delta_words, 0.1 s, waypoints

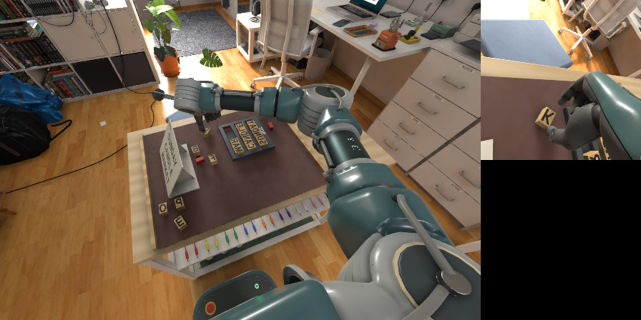R -128 485 509, -4 100 0, 22 1 98, 23, tips 15 20 124, 15 73 125, 7 44 74, -10 40 66, -21 39 60. Base. Camera 550, 0 81 58, 100 0 0

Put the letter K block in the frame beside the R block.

R left 4 down 2 away 1 cw 6 tipright 2 open 1t500500500m500500500r500500500l500500500 B500500500
